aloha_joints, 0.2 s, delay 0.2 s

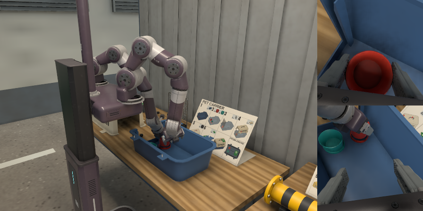R joints 55 28 78 82 86 44 -37, 287 -244 158, 47 53 -71, 87 -39 29, 88. L joints -56 62 60 47 89 -36 161, 383 -57 55, 58 19 -79, 30 -95 0, 78. Torso joints 886. Base. Camera -496 -1148 780, 57 75 -33, 80 -60 0
[-0.980, 1.080, 1.044, 0.817, 1.555, -0.629, 2.805, 0.83, 0.954, 0.497, 1.366, 1.434, 1.500, 0.762, -0.640, 0.93, 0.886, 0.000, 0.000, 0.000]

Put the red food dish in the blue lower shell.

[-0.979, 1.153, 1.012, 0.771, 1.560, -0.628, 2.798, 0.72, 0.954, 0.497, 1.367, 1.434, 1.500, 0.762, -0.640, 0.93, 0.886, 0.000, 0.000, 0.000]
